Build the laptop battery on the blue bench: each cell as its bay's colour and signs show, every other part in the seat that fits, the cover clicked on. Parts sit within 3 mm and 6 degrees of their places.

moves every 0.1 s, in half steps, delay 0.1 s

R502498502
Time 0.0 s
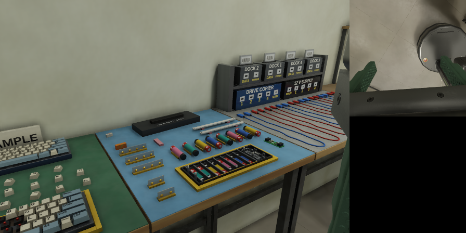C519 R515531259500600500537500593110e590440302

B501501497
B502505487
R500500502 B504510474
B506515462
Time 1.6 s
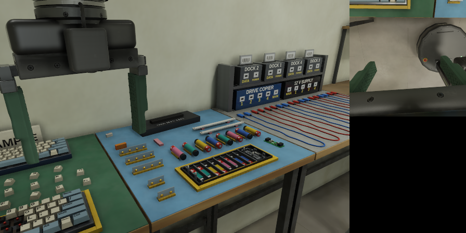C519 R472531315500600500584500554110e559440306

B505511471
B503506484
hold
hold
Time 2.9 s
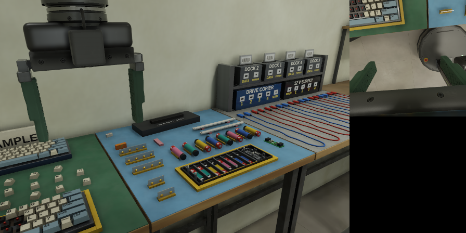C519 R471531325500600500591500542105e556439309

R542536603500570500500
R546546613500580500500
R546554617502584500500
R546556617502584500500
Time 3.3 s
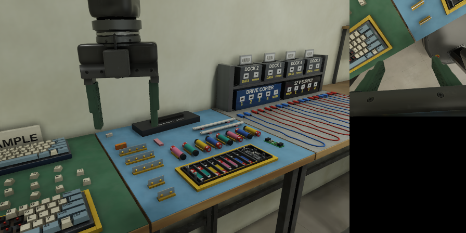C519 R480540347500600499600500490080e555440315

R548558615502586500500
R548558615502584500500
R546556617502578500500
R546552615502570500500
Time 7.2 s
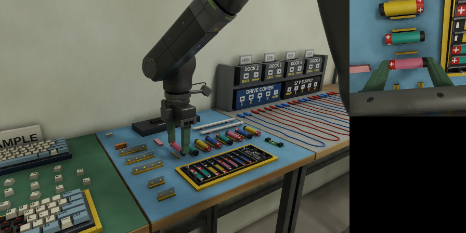C519 R500577400500600500548500413064e537453347

R575476463
R601492446
R611502442
R603508446
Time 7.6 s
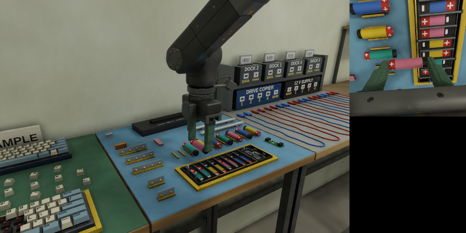C519 R520573389499600500549501413064e552445337

R571508463
R538506479
R514504492
hold
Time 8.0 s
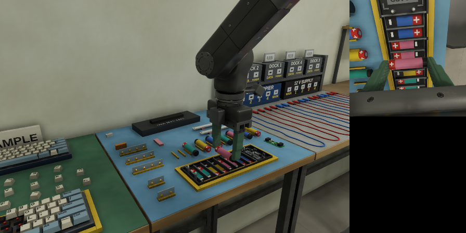C519 R530575384500600500549500413064e557443334

hold
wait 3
R500500500
hold
hold
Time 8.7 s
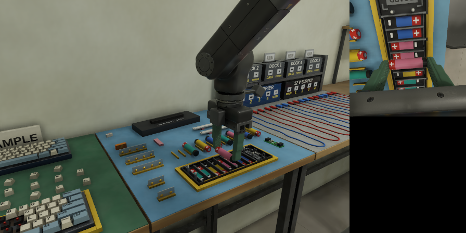C519 R530575384500600500548500413064e556443334

hold
R502508500
R502518502
R502522502
R502522500
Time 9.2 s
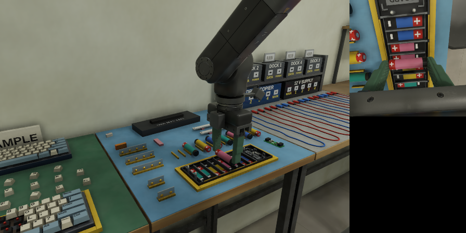C519 R530578385500600500548500413064e554444337

R502516498
R500508498
R500504500
R500502500500500500512
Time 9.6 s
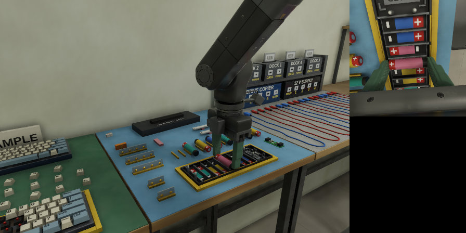C519 R530581385500600500548500413064e552445339

hold
hold
hold
hold
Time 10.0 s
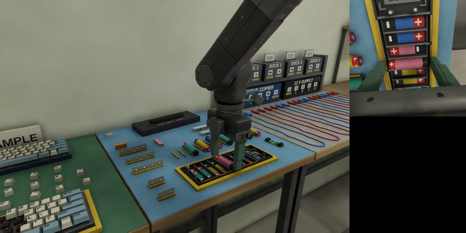C519 R530581385500600500548500413076e552445339

hold
R502496498
R502482500
R498470502500500500504
R488470512
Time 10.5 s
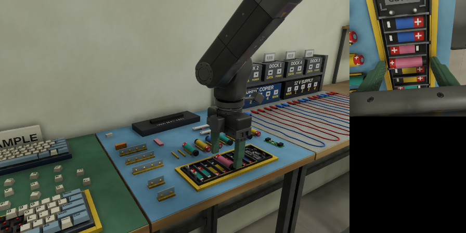C519 R530578385500600500548500413076e554444337

R472478526
R449488549
R429498567
R423502571500498500500
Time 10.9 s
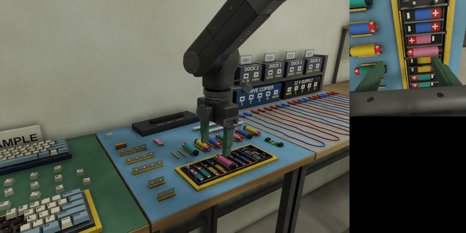C519 R520575395500600500548500413080e549447341

R431502565
R455502545
R476502524
R492500508
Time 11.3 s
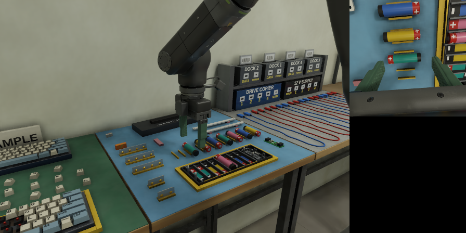C519 R509576405500600499549499413080e542452348

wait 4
R502498498
hold
hold
R502508498
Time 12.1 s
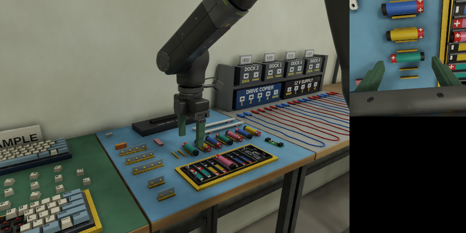C519 R509576405500600500549500413080e542452348

R502518500500502500500
R502524500
R502524498
R502518498
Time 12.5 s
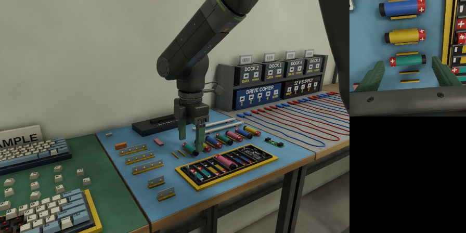C519 R509580405500600500548500413080e540454351

R502508498502500500478
R502502498
hold
hold
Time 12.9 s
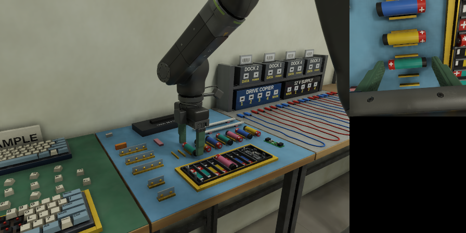C519 R509582405500600500548500413080e540454351

hold
hold
R500496500
R500482500
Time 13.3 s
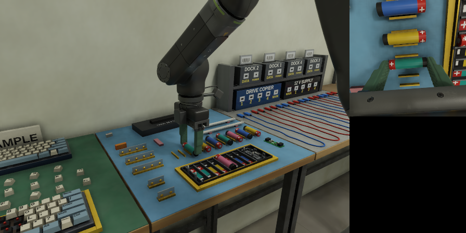C519 R509582405500600500548500413064e540454351

R502466496
R504458478
R505460456
R505474424
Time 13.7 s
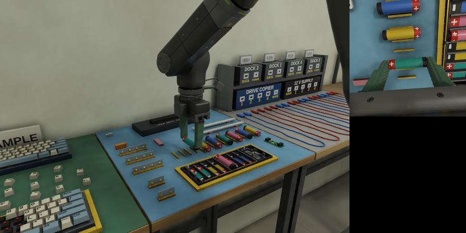C519 R509574401500600501549501413064e544450345

R508490396
R508502386
R510508396498500500500
R507508428
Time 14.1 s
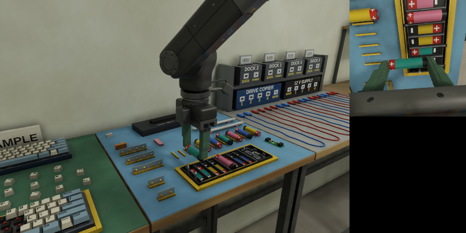C519 R510574379500600501549501413064e548444332

R503506462
R502504486
R502502496
hold
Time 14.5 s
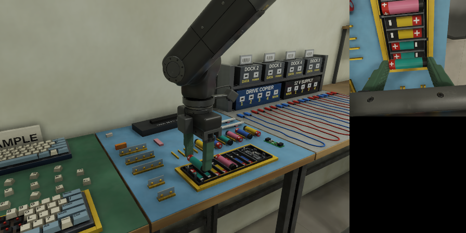C519 R511575374500600500549500413064e549444330

hold
R502508500
R502518500
R502524500
R500522500
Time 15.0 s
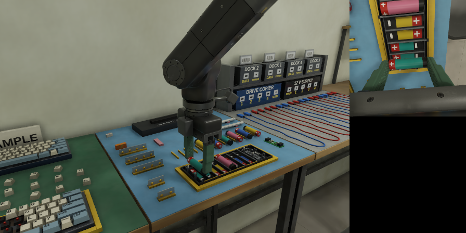C519 R511578374500600500549500413064e546445331

R500516500
R502508500
R502504500
R502502500500500500512
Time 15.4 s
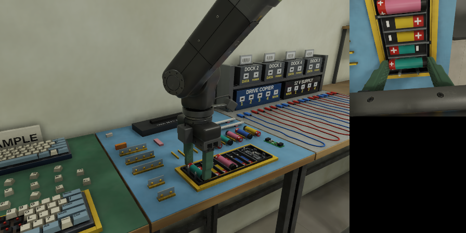C519 R511581374500600500549500413064e544446333

hold
hold
hold
R502496500
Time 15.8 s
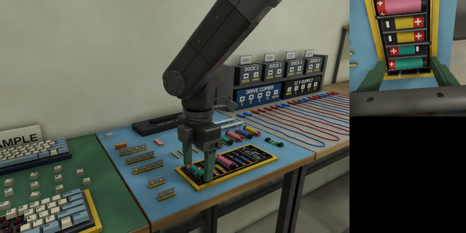C519 R511581374500600500549500413076e544446333

R502482500
R502468504500502502504
R504468522
R511478548500500500500
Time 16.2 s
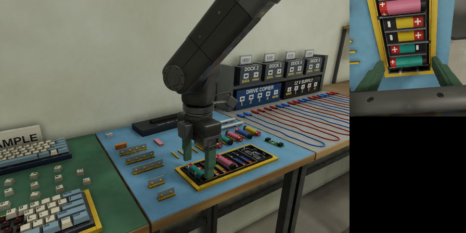C519 R511577375499600500548500412080e548445332

R520490588
R526498622
R528502632
R526502620
